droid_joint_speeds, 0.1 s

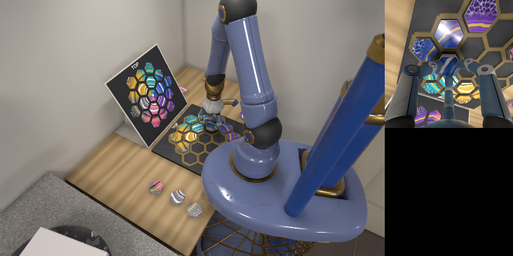R joints 47 25 -10 138 14 18 -139, 228 -251 60, 0 0 -100, 35 93 0, 34, tips 0 -24 147, 23 13 147, -22 13 147. Torso joints 579. Base. Camera 168 542 892, 12 -66 -74, -99 -17 -1

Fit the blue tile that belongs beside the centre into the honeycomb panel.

[0.08, 0.12, 0.09, 0.01, 0.04, -0.14, -0.04, 0.86, 0.000, 0.000, 0.000, 0.000, 0.000, 0.000, 0.000, 0.000, 0.000, 0.000, 0.000, 0.000, 0.00]
